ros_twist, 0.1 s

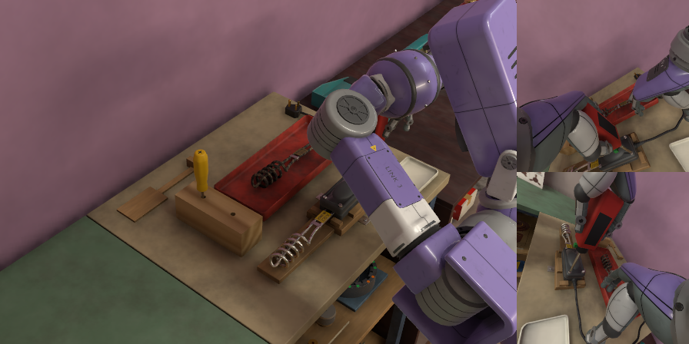R 487 -263 983, 0 1 -100, 60 80 1, 78, tips 15 0 124, 23 94 126, 6 94 125, -10 40 66. L 451 -149 1062, 3 3 -100, -98 -20 -4, 35, tips 12 -23 124, 22 -72 125, 5 -74 125, -13 -64 121. Base. Camera -154 909 1926, 51 -57 -64, -74 -68 2

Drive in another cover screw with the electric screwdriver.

right_twist: {linear: {x: 0.000, y: 0.000, z: 0.000}, angular: {x: 0.00, y: 0.00, z: 0.00}}
right_gripper: {position: 0.078}
right_thumb: {thumb_x: 0.000, thumb_y: 0.000, thumb_z: 0.000}
right_index: {index_x: 0.000, index_y: 0.000, index_z: 0.000}
right_middle: {middle_x: 0.000, middle_y: 0.000, middle_z: 0.000}
right_ring: {ring_x: 0.000, ring_y: 0.000, ring_z: 0.000}
left_twist: {linear: {x: 0.000, y: 0.000, z: 0.000}, angular: {x: 0.00, y: 0.00, z: 0.00}}
left_gripper: {position: 0.020}
left_thumb: {thumb_x: 0.000, thumb_y: 0.000, thumb_z: 0.000}
left_index: {index_x: 0.000, index_y: 0.000, index_z: 0.000}
left_middle: {middle_x: 0.000, middle_y: 0.000, middle_z: 0.000}
left_ring: {ring_x: 0.000, ring_y: 0.000, ring_z: 0.000}
cmd_vel: {linear: {x: 0.000, y: 0.000}, angular: {z: 0.00}}
